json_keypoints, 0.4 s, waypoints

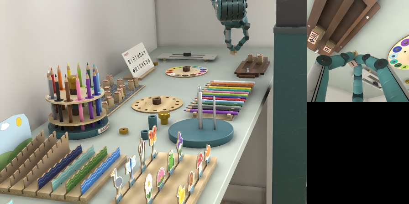R 119 -304 83, 9 -21 -97, 99 16 6, 9, tips 0 -17 152, 3 2 151, -15 9 152. Base. Camera -179 1640 515, 30 -90 -31, -95 -29 -6
{"arm": {"points": [108.5, -279.6, 200.1, 105.0, -306.5, 82.4, 133.3, -301.9, 84.0], "thumb": [0.0, -16.9, 151.6], "index": [2.9, 1.7, 151.3], "middle": [-15.4, 8.9, 151.6]}, "base": [0.0, 0.0, 0.000]}

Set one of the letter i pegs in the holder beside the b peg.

{"arm": {"points": [77.7, -326.1, 200.5, 59.8, -336.4, 81.9, 77.7, -327.5, 80.1], "thumb": [0.0, -9.7, 148.3], "index": [-4.7, -2.1, 146.9], "middle": [-5.4, 1.9, 146.5]}, "base": [-0.1, 0.0, -0.001]}
